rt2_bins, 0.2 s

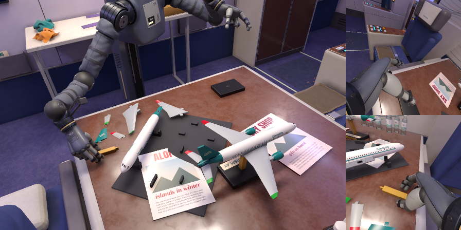R 297 -690 744, 27 35 -90, 79 -61 0, 34, tips 15 22 125, 24 72 126, 6 71 125, -10 40 66, -22 39 60. L 549 88 996, 52 -62 -58, -67 -72 17, 96, tips 15 12 123, 23 -106 124, 6 -106 125, -10 -40 67, -22 -39 60. Base. Camera 922 -1096 1444, -43 65 -62, 86 51 -7

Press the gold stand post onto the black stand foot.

0 128 128 125 128 128 128 163 128 128 128 128 128 128 128 128 128 128 128 128 128 128 128 128 128 128 128 128 128 0 128 128 128 128 128 128 128 128 128 128 128 128 128 128 128 128 128 128
